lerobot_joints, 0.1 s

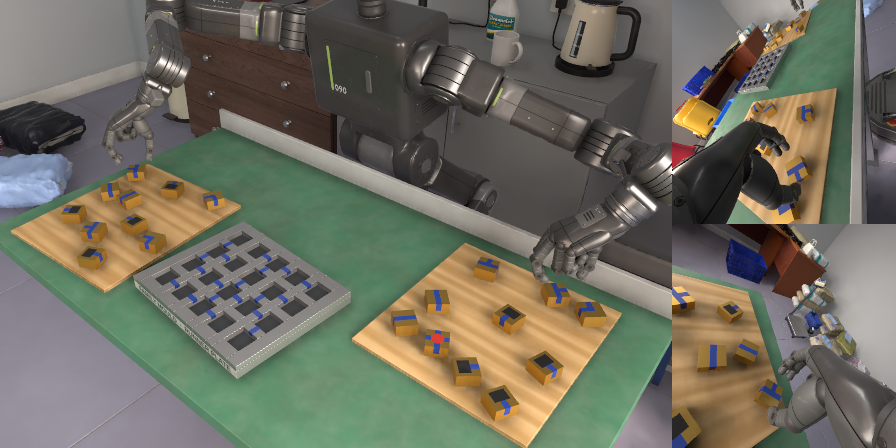R joints 111 55 -104 116 58 -90 101, 515 -280 61, 0 0 -100, 78 -63 0, 48, tips 15 16 124, 24 79 125, 6 78 125, -10 40 66, -22 39 60. L joints -41 61 77 90 107 -99 -66, 244 597 67, 0 -1 -100, -70 71 0, 49, tips 15 -15 124, 24 -79 125, 6 -78 125, -10 -40 66, -21 -39 59. Torso joints 183. Base. Camera 1071 874 704, -59 -57 -57, -69 72 0
{"right_j1.pos": 111.0, "right_j2.pos": 54.7, "right_j3.pos": -103.8, "right_j4.pos": 116.1, "right_j5.pos": 57.8, "right_j6.pos": -90.0, "right_j7.pos": 101.4, "right_grip.pos": 50, "right_thumb_x.pos": 15.0, "right_thumb_y.pos": 15.6, "right_thumb_z.pos": 124.3, "right_index_x.pos": 23.8, "right_index_y.pos": 78.7, "right_index_z.pos": 125.4, "right_middle_x.pos": 5.8, "right_middle_y.pos": 78.1, "right_middle_z.pos": 125.4, "right_ring_x.pos": -10.0, "right_ring_y.pos": 39.8, "right_ring_z.pos": 66.2, "right_little_x.pos": -21.7, "right_little_y.pos": 38.8, "right_little_z.pos": 59.6, "left_j1.pos": -41.4, "left_j2.pos": 60.5, "left_j3.pos": 77.2, "left_j4.pos": 89.8, "left_j5.pos": 106.9, "left_j6.pos": -99.2, "left_j7.pos": -66.4, "left_grip.pos": 51, "left_thumb_x.pos": 15.2, "left_thumb_y.pos": -14.7, "left_thumb_z.pos": 124.3, "left_index_x.pos": 23.8, "left_index_y.pos": -78.7, "left_index_z.pos": 125.4, "left_middle_x.pos": 5.8, "left_middle_y.pos": -78.0, "left_middle_z.pos": 125.4, "left_ring_x.pos": -9.7, "left_ring_y.pos": -40.3, "left_ring_z.pos": 66.4, "left_little_x.pos": -21.2, "left_little_y.pos": -39.2, "left_little_z.pos": 59.4, "t1.pos": 182.8, "forward.pos": 0.0, "left.pos": 0.0, "turn_left.pos": 0.0}

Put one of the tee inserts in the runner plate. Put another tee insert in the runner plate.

{"right_j1.pos": 110.8, "right_j2.pos": 54.9, "right_j3.pos": -103.9, "right_j4.pos": 116.2, "right_j5.pos": 57.5, "right_j6.pos": -89.8, "right_j7.pos": 101.4, "right_grip.pos": 50, "right_thumb_x.pos": 15.2, "right_thumb_y.pos": 15.8, "right_thumb_z.pos": 124.3, "right_index_x.pos": 23.8, "right_index_y.pos": 78.7, "right_index_z.pos": 125.6, "right_middle_x.pos": 5.8, "right_middle_y.pos": 78.3, "right_middle_z.pos": 125.4, "right_ring_x.pos": -10.1, "right_ring_y.pos": 39.7, "right_ring_z.pos": 66.2, "right_little_x.pos": -20.6, "right_little_y.pos": 38.7, "right_little_z.pos": 59.3, "left_j1.pos": -41.4, "left_j2.pos": 59.9, "left_j3.pos": 75.9, "left_j4.pos": 89.7, "left_j5.pos": 106.8, "left_j6.pos": -98.3, "left_j7.pos": -68.2, "left_grip.pos": 51, "left_thumb_x.pos": 15.2, "left_thumb_y.pos": -14.6, "left_thumb_z.pos": 124.3, "left_index_x.pos": 23.8, "left_index_y.pos": -78.5, "left_index_z.pos": 124.6, "left_middle_x.pos": 5.9, "left_middle_y.pos": -78.1, "left_middle_z.pos": 125.4, "left_ring_x.pos": -9.7, "left_ring_y.pos": -40.3, "left_ring_z.pos": 66.6, "left_little_x.pos": -21.0, "left_little_y.pos": -39.2, "left_little_z.pos": 59.3, "t1.pos": 182.0, "forward.pos": 0.1, "left.pos": 0.1, "turn_left.pos": 0.0}
